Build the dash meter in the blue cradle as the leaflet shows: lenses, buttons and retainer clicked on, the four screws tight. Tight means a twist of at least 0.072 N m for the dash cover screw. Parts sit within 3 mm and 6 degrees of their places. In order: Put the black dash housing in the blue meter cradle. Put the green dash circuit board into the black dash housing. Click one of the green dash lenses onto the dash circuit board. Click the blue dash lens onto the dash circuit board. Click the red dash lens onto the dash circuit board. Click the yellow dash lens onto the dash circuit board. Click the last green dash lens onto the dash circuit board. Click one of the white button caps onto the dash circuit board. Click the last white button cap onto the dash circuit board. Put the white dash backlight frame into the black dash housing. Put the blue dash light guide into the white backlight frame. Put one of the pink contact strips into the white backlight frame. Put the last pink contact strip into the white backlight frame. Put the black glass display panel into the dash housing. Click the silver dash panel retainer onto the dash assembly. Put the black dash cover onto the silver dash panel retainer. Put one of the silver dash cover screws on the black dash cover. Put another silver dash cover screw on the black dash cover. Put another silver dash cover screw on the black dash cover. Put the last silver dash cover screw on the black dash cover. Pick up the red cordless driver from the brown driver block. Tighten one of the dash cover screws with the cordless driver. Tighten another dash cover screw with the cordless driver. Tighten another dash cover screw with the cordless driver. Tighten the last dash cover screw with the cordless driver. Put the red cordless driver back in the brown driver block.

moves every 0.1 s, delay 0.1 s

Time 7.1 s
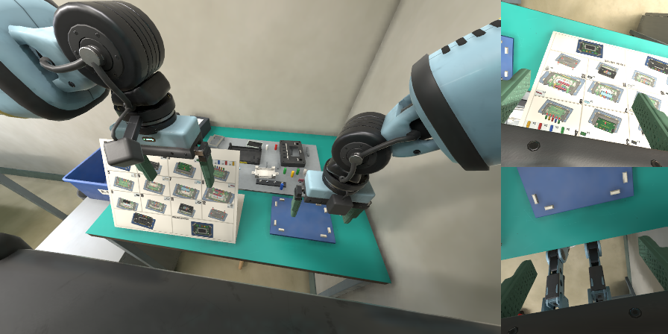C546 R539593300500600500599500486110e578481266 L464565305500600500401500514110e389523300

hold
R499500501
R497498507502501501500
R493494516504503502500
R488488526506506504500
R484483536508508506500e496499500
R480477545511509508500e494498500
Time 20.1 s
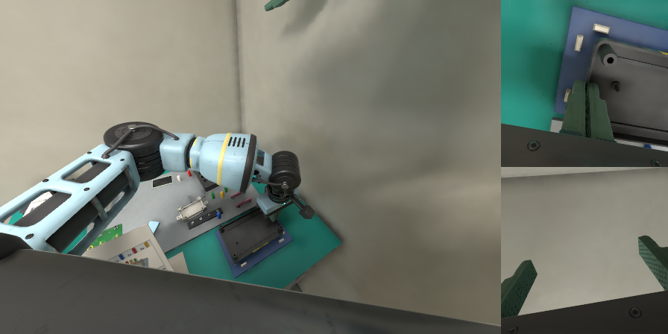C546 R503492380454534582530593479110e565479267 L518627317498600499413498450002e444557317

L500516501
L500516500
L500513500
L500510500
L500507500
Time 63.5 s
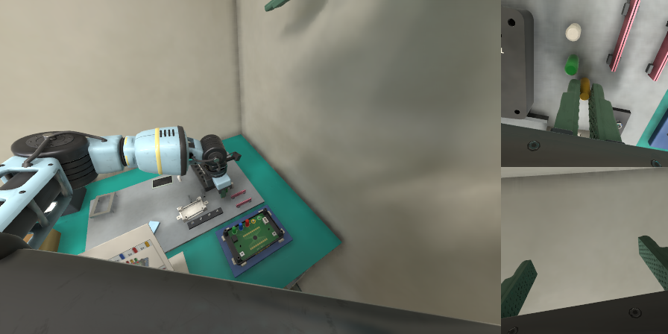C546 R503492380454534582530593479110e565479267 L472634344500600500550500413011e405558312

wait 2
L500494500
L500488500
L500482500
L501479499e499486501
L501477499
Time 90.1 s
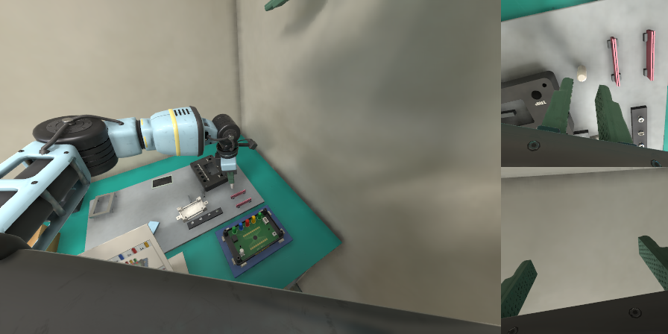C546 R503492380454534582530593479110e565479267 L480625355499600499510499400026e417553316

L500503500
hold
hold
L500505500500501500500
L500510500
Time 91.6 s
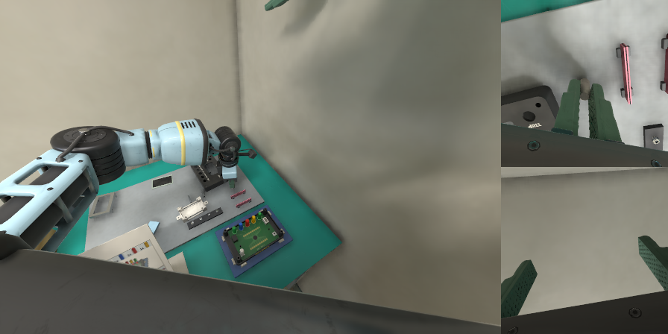C546 R503492380454534582530593479110e565479267 L480634356499600500509500400011e419558316

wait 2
L500495500
L500488500
L500482500
L500479499
L500477499
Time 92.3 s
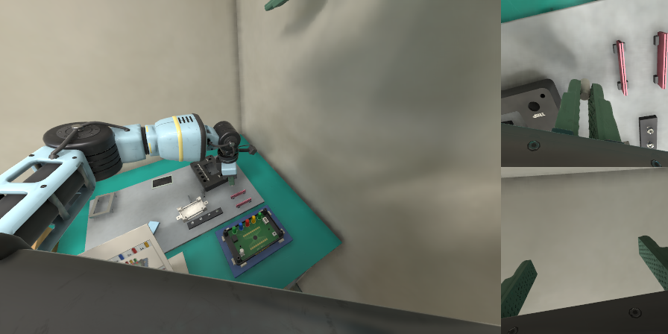C546 R503492380454534582530593479110e565479267 L480627356499600500509500400011e417554316

L501477498
L504479495
L509481490
L516487480
L523493471
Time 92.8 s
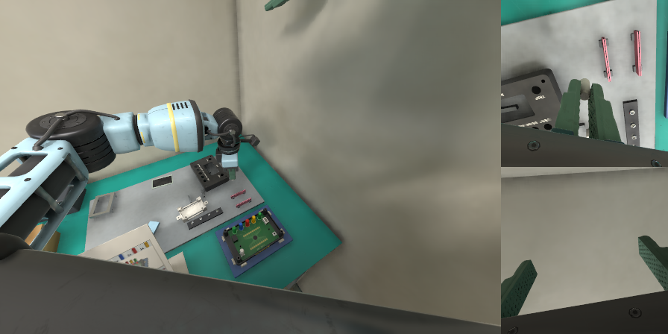C546 R503492380454534582530593479110e565479267 L484617351499600500509500400011e417549316

L528498463e511495502
L531499460
L532500459
L532501459
L532500458
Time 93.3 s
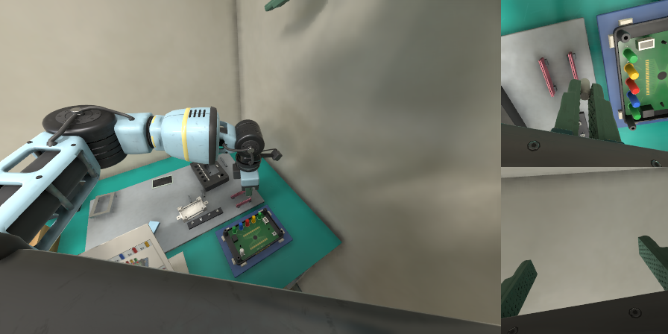C546 R503492380454534582530593479110e565479267 L500616330499600500509500400011e426548318

L531500459
L530501461
L527502464
L521506472
L514511481
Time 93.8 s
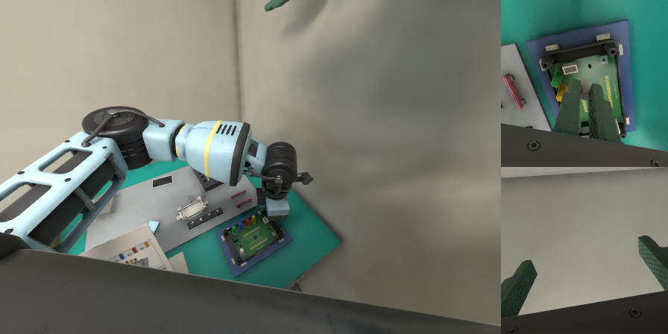C546 R503492380454534582530593479110e565479267 L515617310499600500509500400011e440549318

L508515489
L505517495500499499500
L502516498
L500513499
L500506500
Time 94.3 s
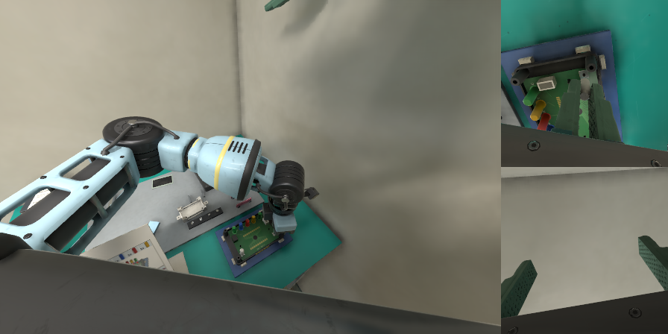C546 R503492380454534582530593479110e565479267 L518625307500600500510500400011e443554318

L500502500
hold
hold
L500503500500500501500
L500506501
L500508500
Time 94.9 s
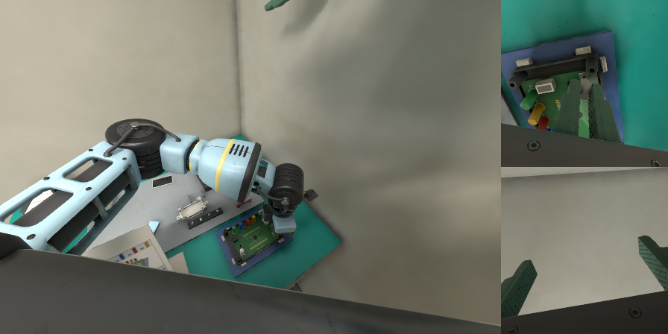C546 R503492380454534582530593479110e565479267 L518627307499600500510500400011e444555317

L500508500
L500507500
L500507500e502500500
L500506500
L500507500
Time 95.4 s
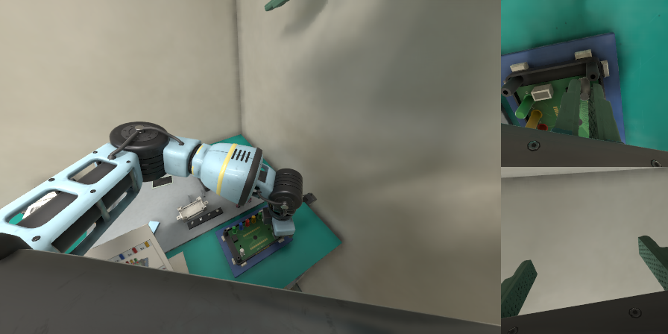C546 R503492380454534582530593479110e565479267 L518630307499600500510500400011e445556317

L500508500
L500509500
hold
hold
L500506500
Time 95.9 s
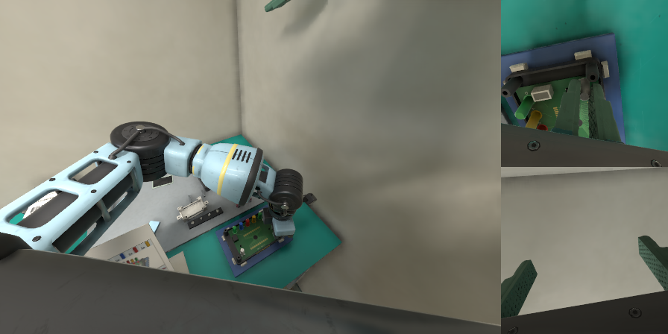C546 R503492380454534582530593479110e565480267 L518631307499600500510500400011e445556317

L500503500
L500500500
L500497500
hold
hold
hold
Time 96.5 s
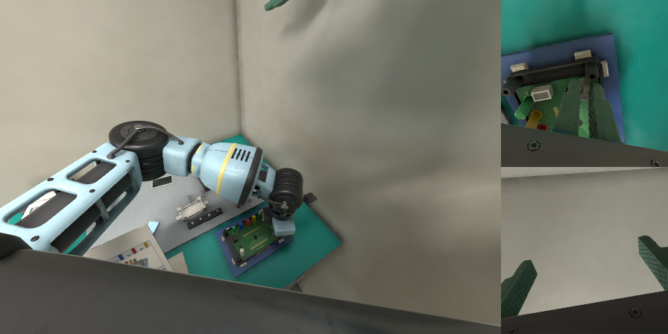C546 R503491380454534582530593479110e565479267 L518630307499600500510500400011e444556317

hold
L500501501
L500502500500500500510
L500502500500500500507
hold
hold
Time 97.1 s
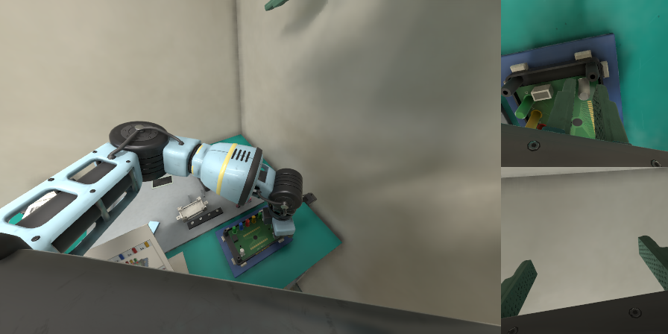C546 R503491380454534582530593479110e565479267 L518630307499600500510500400018e444556317

L500500500
L500495500
L499488500
L496482501
L493479503500500500540
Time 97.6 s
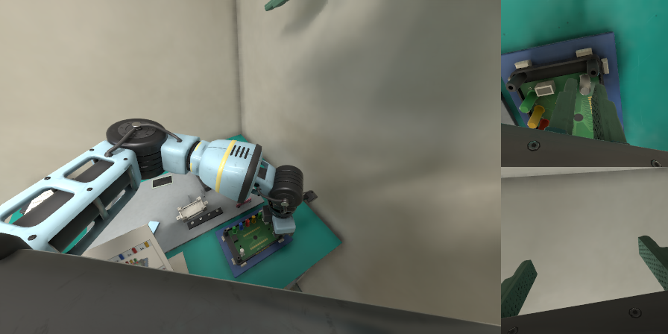C546 R503492380454534582530593479110e565479267 L517626307499600500510500400018e443554318

L483482507500497500540
L472487512500493500540
L462494516499490500531
L455498520499489500500
L451501521500489500500
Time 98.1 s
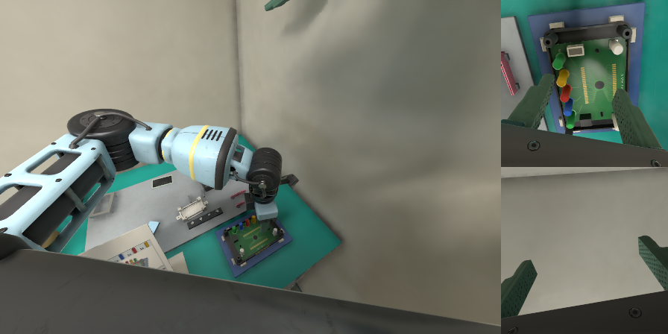C546 R503492380454534582530593479110e565479267 L501620314500600500523500403065e426550318

L451501521500489501500
L451500521500488501500e456494488
L451500521500488500500e456494486
L451500521500489500500e458496484
L451501521500489500500
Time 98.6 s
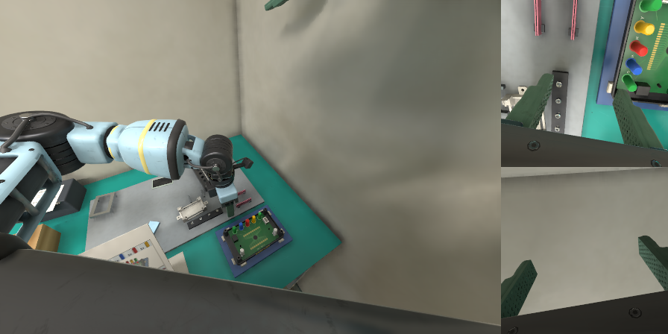C546 R503492380454534582530593478110e565479267 L474620325499600499543500410065e401548311

L454499521500489500500
L457502518500490500500
L467508514500492501500
L478513510500495501500
L489515505
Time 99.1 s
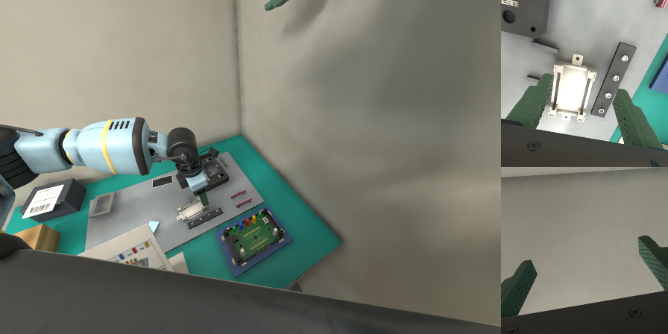C546 R503492380454534582530593479110e565479267 L455623334499600499557500418065e387549303

L496514502
hold
L500502500
hold
hold
L500507500
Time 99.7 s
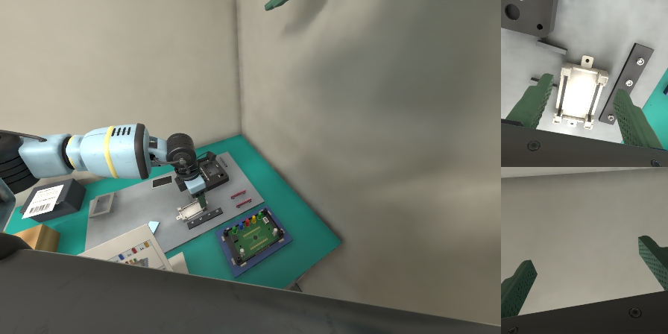C546 R503491380454534582530593479110e565479267 L453626335499600499557500418065e387551303

L501513500
L501518500
L500518501e503505501
L499515500
L500509500
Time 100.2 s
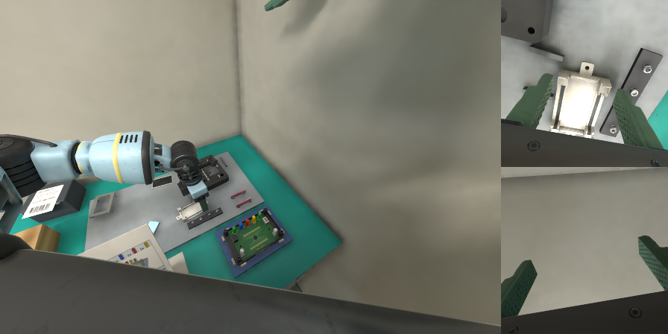C546 R503492380454534582530593479110e565479267 L453634335499600499557500418065e389554303

L500505499
hold
hold
L500500500500500499460
L500500500500500499460
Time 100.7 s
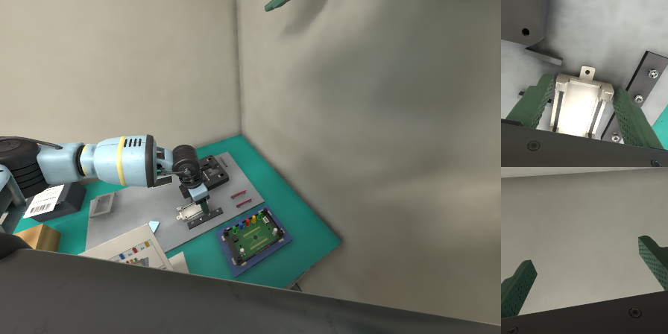C546 R503492380454534582530593479110e565479267 L453636335500600499557500418065e389555303

L500500500500500500460
L500500500500500500490
L500500500500500500490
L500500500500499500490
hold
hold
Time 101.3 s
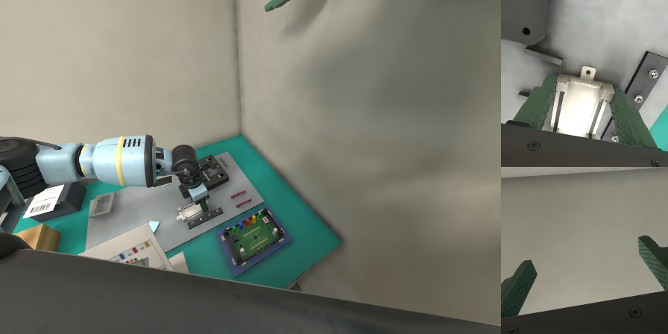C546 R503492380454534582530593479110e565479267 L453636335500600499558500419058e388555303

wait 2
L500495500
L500489500
L500482500
L500478500
L501476500
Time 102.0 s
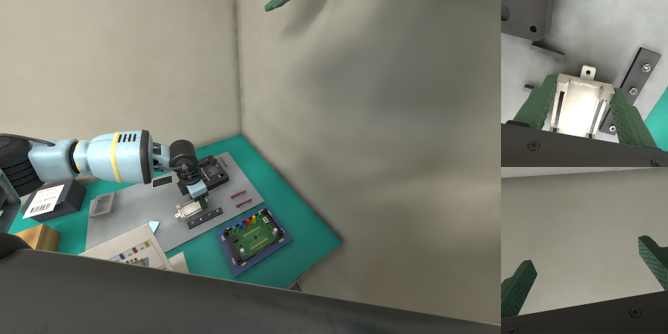C546 R503492380454534582530593479110e565479267 L454629335500600500558500419058e387552303

L502477499
L506478497
L513481495500501500500
L525487489e515492511
L535494484500502500500e523494515
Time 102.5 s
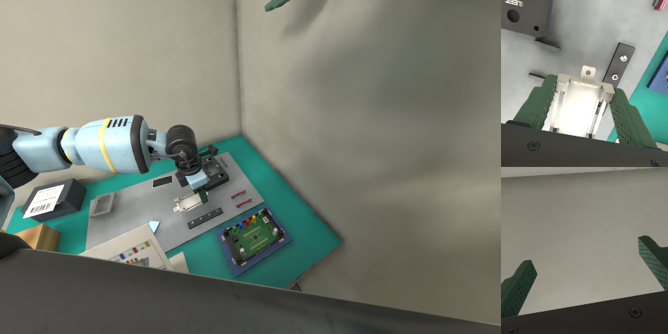C546 R503492380454534582530593479110e565479267 L460618332500600500557500418058e390547305

L543497480500502500500
L547498478500502500500
L548501477500502500500
L548501478500503500500
L548500478
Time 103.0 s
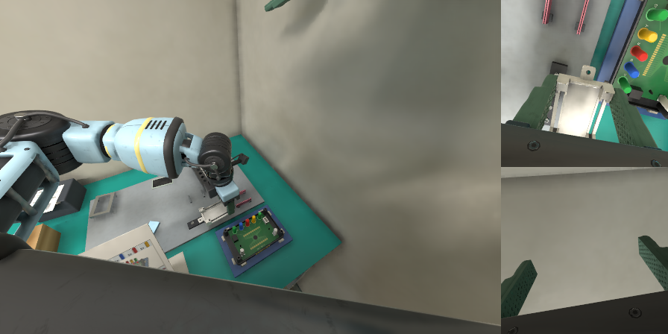C546 R503492380454534582530593479110e565479267 L484618321499600500554500416058e409548314

L547500478500502500500e545500512
L546500479500502500500
L541502481500502499500
L531506486500502499500
L520512491
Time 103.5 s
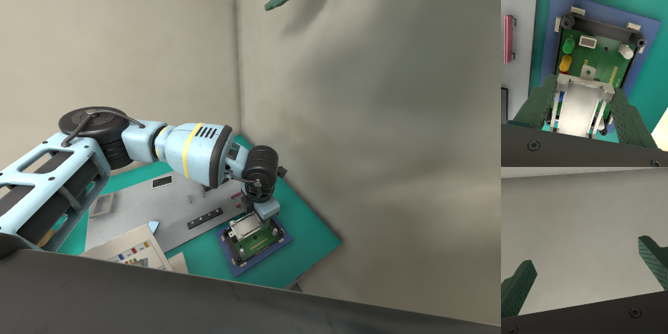C546 R503491380454534582530593479110e565479267 L507619310499600500551500414058e431550318

L511516495
L506517497
L502516499
L501513499
L500507500
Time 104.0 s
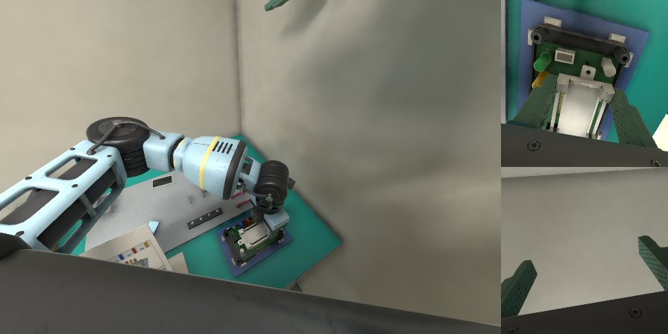C546 R503492380454534582530593479110e565479267 L510627308500600500550500414058e436555318

hold
hold
hold
L500503500
L499505500
L499507499
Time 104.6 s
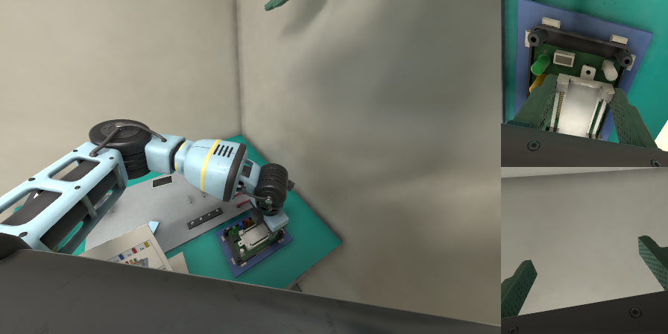C546 R503492380454534582530593479110e565479267 L510629309500600500550500414058e436556318

L500507500
L500508500
L500507500
L500506500
L500504500
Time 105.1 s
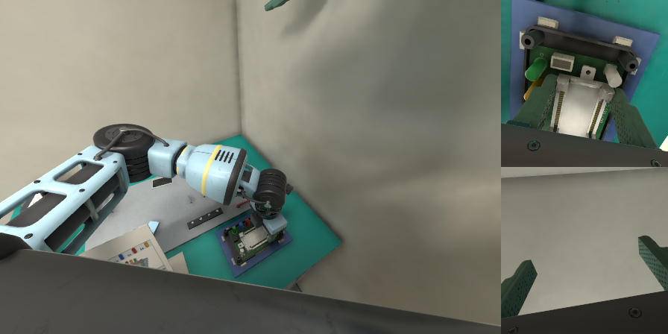C546 R503492380454534582530593479110e565479267 L510633309500600500550500414058e436558317

hold
hold
L500501500500500500510
L500501500500500500505
L500499500
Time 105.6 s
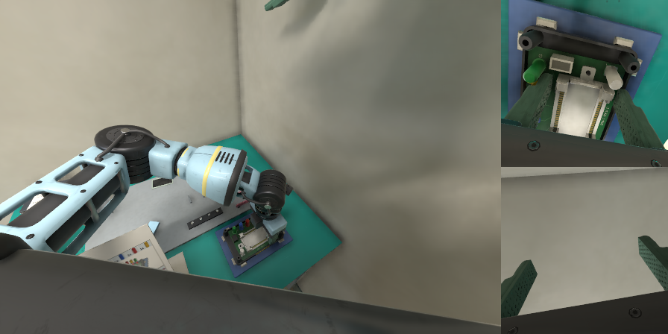C546 R503492380454534582530593479110e565479267 L510633308500600500550500414062e436558317

L500493500
L500487500
L499480500
L496476501500499500484
L489477504500496500500e488482501
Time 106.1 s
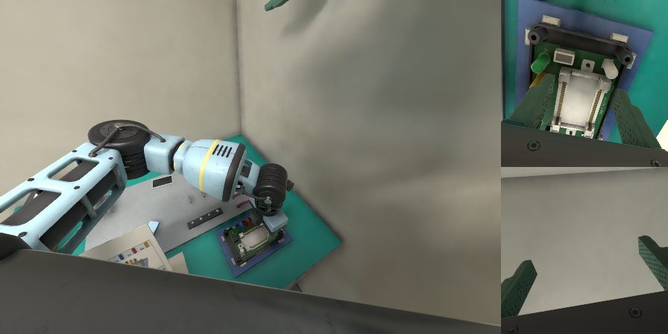C546 R503492380454534582530593479110e565479267 L509625309500600500551500414048e434554318

L479481506500494500500e479484500
L465489509500490500500
L453496512500486500500
L446499514500485501500
L445500514500485501500
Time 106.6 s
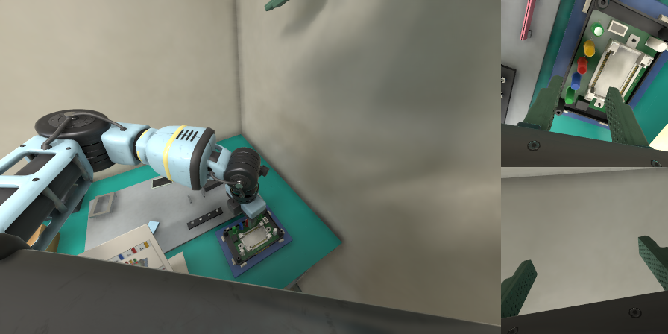C546 R503492380454534582530593479110e565479267 L489620314500600500567500426047e414549315

L445501511500485500500
L445501508499484500500e450496477
L444500504499484501500
L443499501500484500500
L444501496500484500500
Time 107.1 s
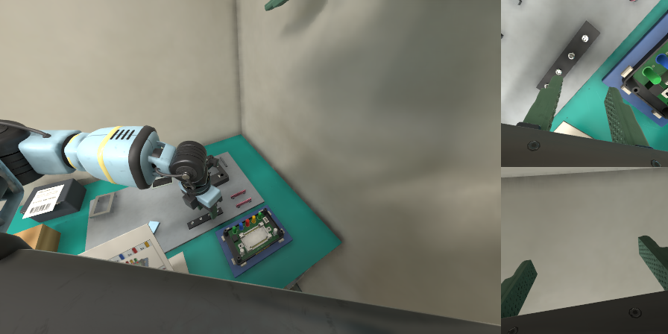C546 R503492380454534582530593479110e565479267 L459620318500600500586500449047e385548302

L444501493500484501500
L444500490500485501500
L445500487500485500500
L447500486500485500500
L451501486499486501500
